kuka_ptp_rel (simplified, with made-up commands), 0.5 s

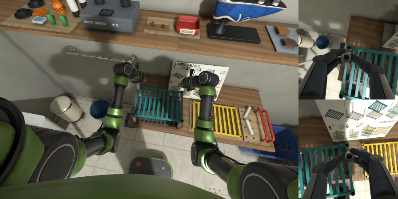R joints -1 12 104 35 -91 92, 616 -161 285, 41 -8 -91, -3 -100 7, 8, tips 0 -13 143, 12 12 145, -12 14 145. L joints -2 12 104 32 -89 94, 621 165 283, 41 12 -90, 9 -99 -10, 8, tips 0 11 142, 12 -13 145, -12 -15 145. Torso joints 816. Base. Camera 101 10 984, 48 7 -87, 15 -99 0

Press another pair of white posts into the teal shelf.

R: PTP_REL {A1 0.29, A2 0.79, A3 -1.01, A4 -0.35, A5 0.42, A6 0.70}
R: GRIP(0.0)
R: SET_thumb({thumb_x 0.0, thumb_y -1.1, thumb_z 1.1})
L: PTP_REL {A1 0.93, A2 0.33, A3 -0.37, A4 0.32, A5 -0.62, A6 -0.50}
L: GRIP(0.0)
